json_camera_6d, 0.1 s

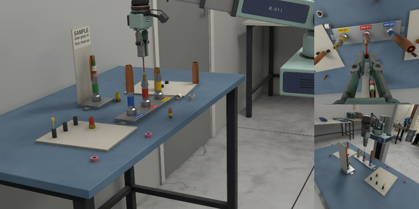R -49 -179 1742, 5 96 29, -53 27 -80, 8. Camera 1388, -5 -95 -29
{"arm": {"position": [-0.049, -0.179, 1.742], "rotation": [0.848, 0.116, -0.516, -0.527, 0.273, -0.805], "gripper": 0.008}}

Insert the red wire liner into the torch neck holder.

{"arm": {"position": [-0.048, -0.171, 1.745], "rotation": [0.848, 0.117, -0.516, -0.527, 0.272, -0.805], "gripper": 0.000}}
